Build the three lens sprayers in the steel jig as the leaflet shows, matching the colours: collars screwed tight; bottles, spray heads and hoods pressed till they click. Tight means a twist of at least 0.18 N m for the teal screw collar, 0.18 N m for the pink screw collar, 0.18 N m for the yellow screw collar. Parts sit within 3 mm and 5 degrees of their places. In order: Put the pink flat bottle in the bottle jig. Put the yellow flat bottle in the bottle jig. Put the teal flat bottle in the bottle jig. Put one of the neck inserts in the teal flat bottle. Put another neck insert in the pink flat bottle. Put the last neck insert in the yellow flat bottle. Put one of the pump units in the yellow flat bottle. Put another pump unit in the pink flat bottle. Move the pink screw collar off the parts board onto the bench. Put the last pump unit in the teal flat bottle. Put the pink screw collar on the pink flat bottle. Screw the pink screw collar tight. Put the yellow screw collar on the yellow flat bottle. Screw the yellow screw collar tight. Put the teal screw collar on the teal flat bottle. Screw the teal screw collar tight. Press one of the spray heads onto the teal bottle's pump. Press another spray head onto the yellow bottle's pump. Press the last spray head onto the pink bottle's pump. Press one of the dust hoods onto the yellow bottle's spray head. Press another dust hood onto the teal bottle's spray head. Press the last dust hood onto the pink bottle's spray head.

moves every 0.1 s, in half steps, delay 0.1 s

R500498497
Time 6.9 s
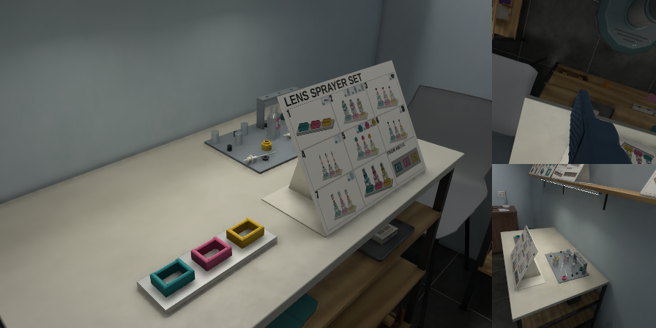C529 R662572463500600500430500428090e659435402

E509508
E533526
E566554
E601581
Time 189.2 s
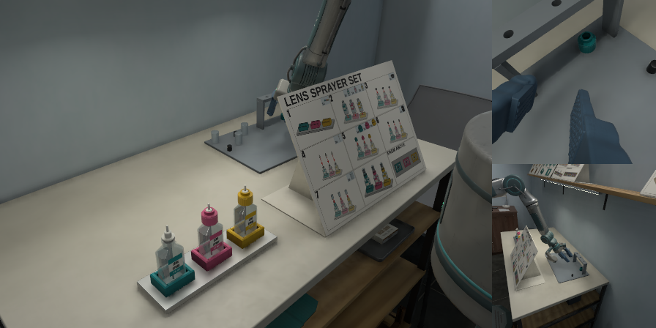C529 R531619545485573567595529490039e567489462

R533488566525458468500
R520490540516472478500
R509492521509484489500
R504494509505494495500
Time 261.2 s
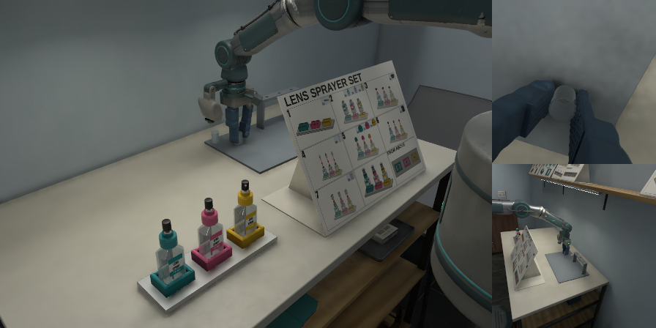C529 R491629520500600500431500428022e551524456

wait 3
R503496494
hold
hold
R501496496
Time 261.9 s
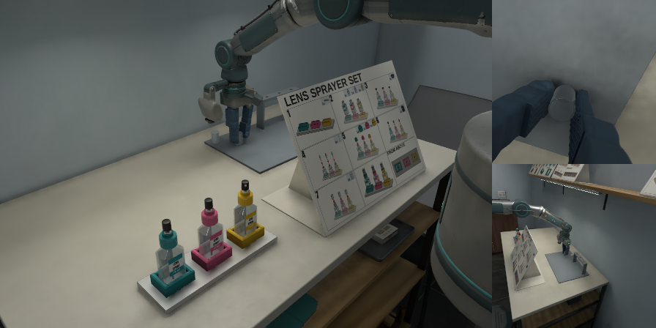C529 R491628519500600500431500428022e551523456

hold
hold
R503472494
R500446483
R492430449
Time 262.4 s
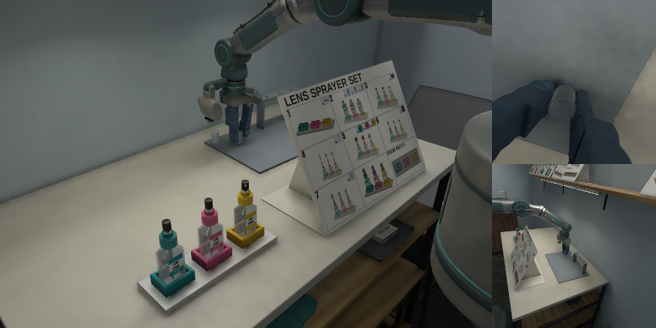C529 R491626519500600501431500428022e550522456

R487438406
R480448380
R479456370
R479462367
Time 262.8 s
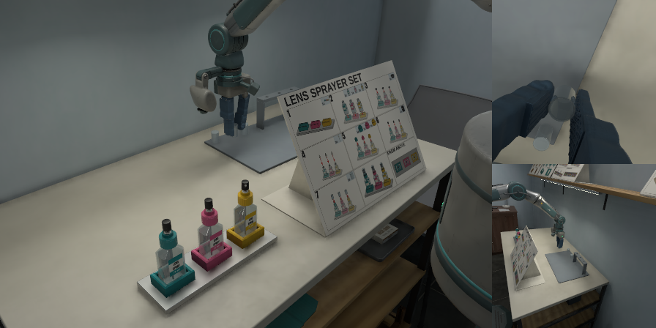C529 R488614501500600501430501428022e547498449

R482464367
R485464367
R492464366
R500464366
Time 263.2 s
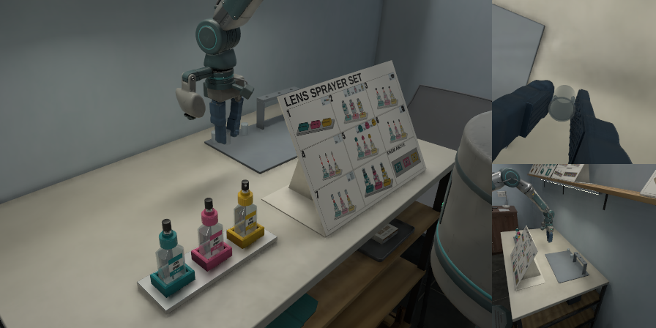C529 R484608474500600501430501428022e544481435

R507464367
R517462369
R523462369
R530464370
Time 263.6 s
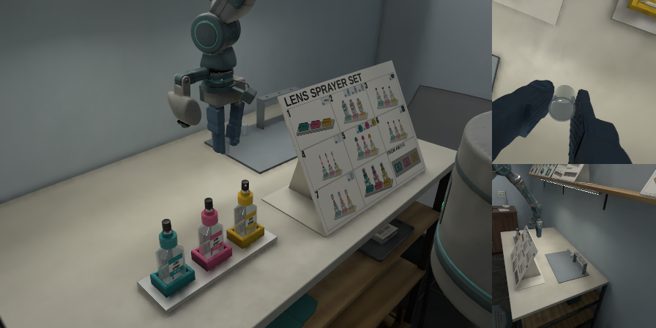C529 R486601447500600501430501428022e543467421

R534464372
R536466376
R533466382497500500500
R527474404
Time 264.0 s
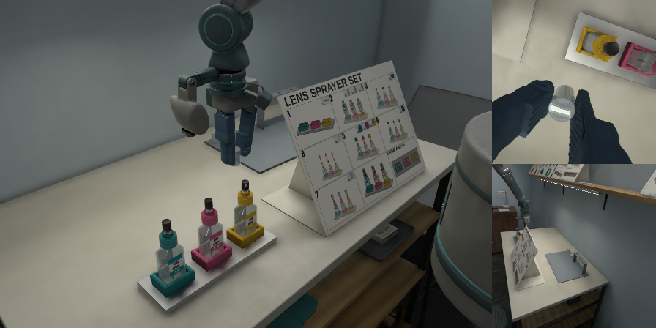C529 R493594422500600501430501428022e547455406

R521480432
R513488462
R507492479
hold
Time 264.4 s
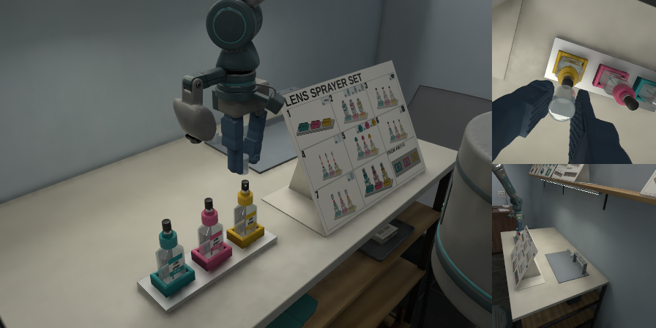C529 R496591409500600501430500428022e550449397

R503496497
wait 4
R503498500
R503500503
hold
hold
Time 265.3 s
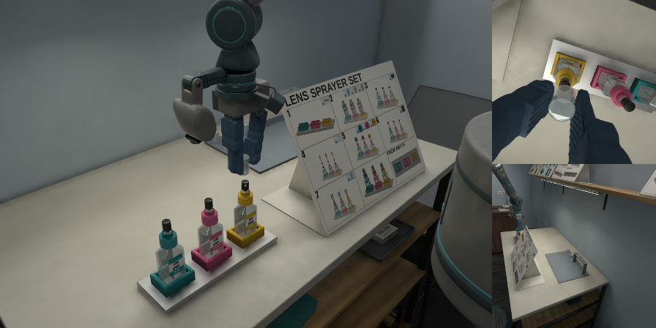C529 R496591408500600500430500428022e550449397

R503496500
hold
hold
R507510499
R510522496
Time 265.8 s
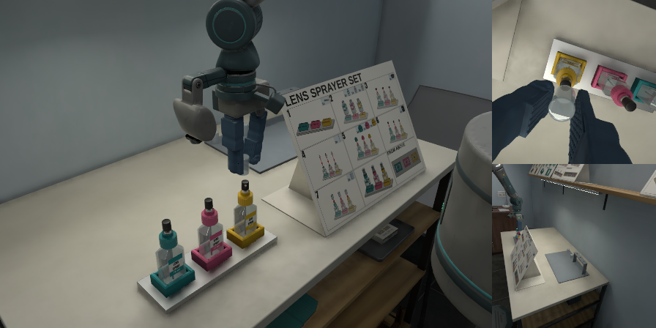C529 R496591409500600500430500428022e550449397

R510532496
R504532499
R503530500
R503526500
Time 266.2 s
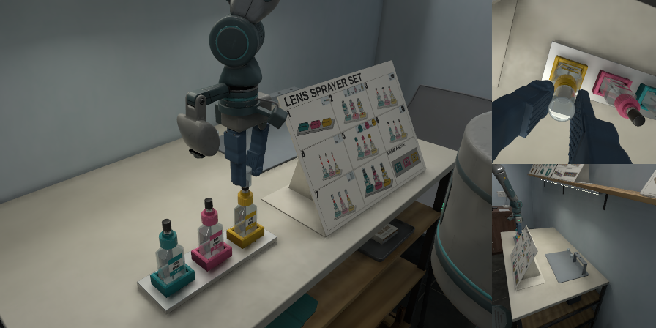C529 R497598408500600500430500428022e547452397

R503518500
R503510500
hold
R501504499
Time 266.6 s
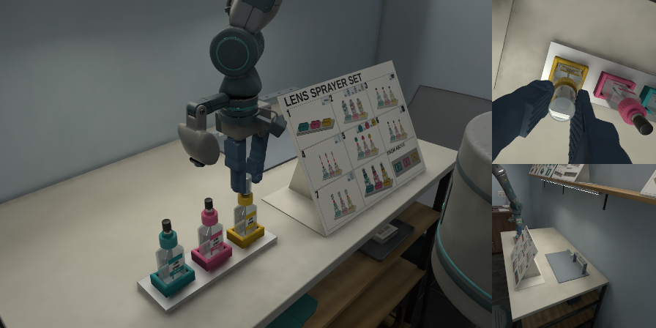C529 R497601408500600501430501428022e545455398

hold
hold
R501504501
R503502503
R500502503
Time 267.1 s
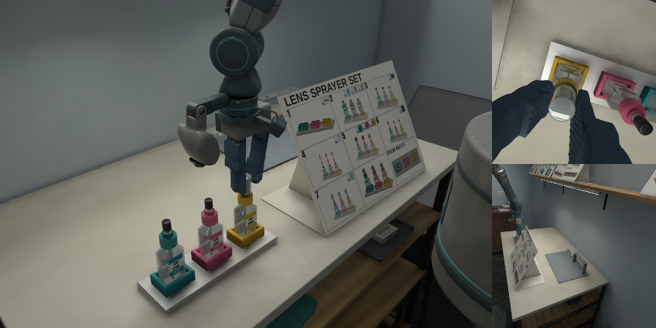C529 R497601408500600501430501428022e545455398

R499502501
R500500497
hold
R501496496
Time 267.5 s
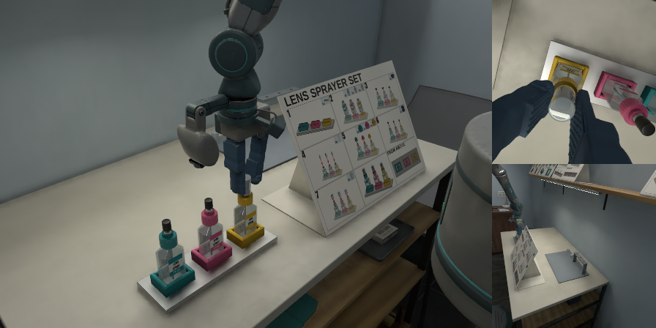C529 R497601408501600500430501428022e544455398

R503496494
R504496496
R506496497
R506496500
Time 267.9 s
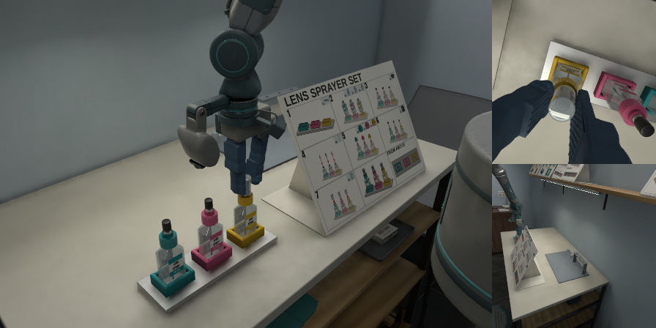C529 R497601408500600501431501428022e544455398

hold
R504496501
R501496501
R500498500
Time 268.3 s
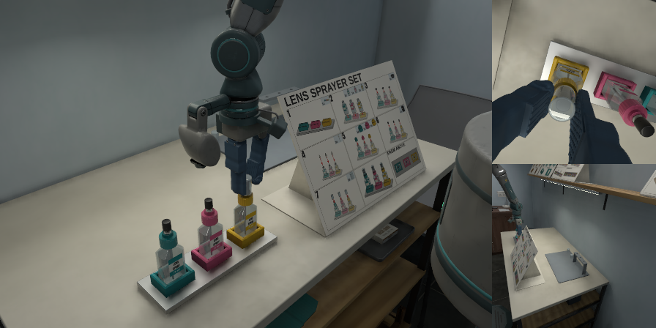C529 R497601408500600500431500428022e545455398

R501500499
hold
hold
hold
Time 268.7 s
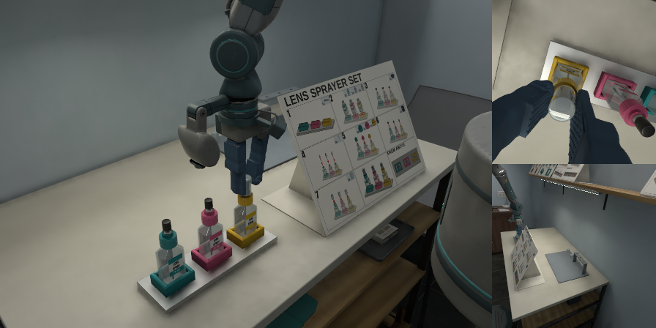C529 R497602408500600500430500428022e544455398

R501504499
R501510499
R503512500
R503514500
R503516500
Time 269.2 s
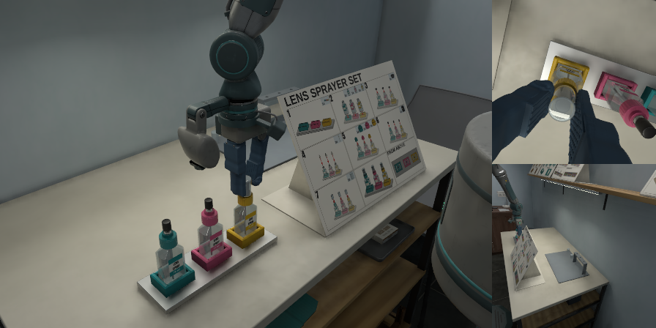C529 R497602408500600501430501428022e544456398

hold
hold
R501506499
R503500497
R503496497
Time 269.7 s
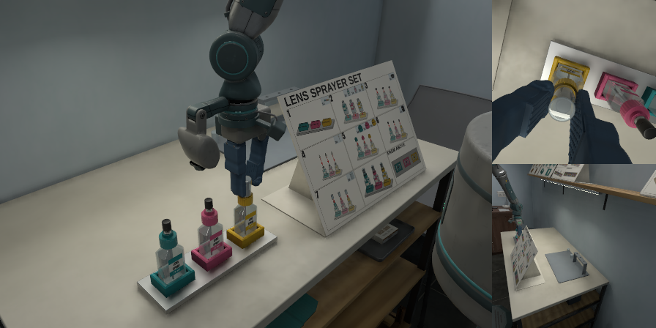C529 R497602408501600501431501428022e544456398

R501492499
hold
hold
R501494499
R501496499501500501511
